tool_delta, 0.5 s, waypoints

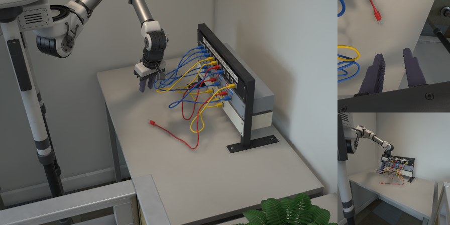R -123 909 1440, -22 95 20, -77 -4 -64, 28. Base. Camera 1111, -2 58 81, 100 4 0

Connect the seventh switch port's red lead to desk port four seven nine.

R543467640502476492500
